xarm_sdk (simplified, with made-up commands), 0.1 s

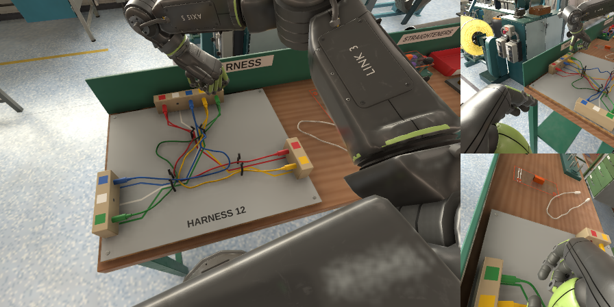R 537 -147 104, 12 0 -99, -50 -86 -6, 10, tips 17 29 106, 17 66 107, 7 43 74, -10 40 64, -21 39 58. L 395 457 258, -34 -51 -79, -77 64 -8, 96, tips 15 12 123, 21 -106 124, 4 -106 125, -13 -107 122, -28 -104 102. Base. Head -23 57. Camera 88 -24 486, 51 -22 -84, -39 -92 0
right.set_servo_cartesian([536.5, -146.9, 103.7, -176.6, -5.7, -30.7])
right.set_gripper_position(93)
right.move_thumb(17.4, 29.1, 106.3)
right.move_index(17.4, 66.1, 107.3)
right.move_middle(6.5, 43.0, 73.8)
right.move_ring(-9.7, 40.4, 64.4)
right.move_little(-21.1, 38.7, 57.9)
left.set_servo_cartesian([394.7, 457.2, 257.9, -174.2, -37.1, -133.2])
left.set_gripper_position(850)
left.move_thumb(15.0, 12.0, 123.1)
left.move_index(21.1, -105.7, 124.2)
left.move_middle(4.0, -106.2, 125.3)
left.move_ring(-12.5, -106.9, 121.5)
left.move_little(-28.1, -104.4, 102.2)
base.move(0.0, 0.0, 0.0)
head.move(-22.8, 56.6)

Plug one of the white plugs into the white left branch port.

right.set_servo_cartesian([514.4, -198.7, 113.8, -177.3, -5.4, -48.1])
right.set_gripper_position(92)
right.move_thumb(17.5, 29.2, 106.3)
right.move_index(17.2, 65.5, 107.2)
right.move_middle(6.5, 43.1, 74.0)
right.move_ring(-9.7, 40.6, 65.9)
right.move_little(-21.1, 38.7, 59.8)
left.set_servo_cartesian([394.8, 457.1, 257.4, -174.3, -37.0, -133.2])
base.move(-0.1, 0.1, 0.0)
head.move(-22.7, 56.6)
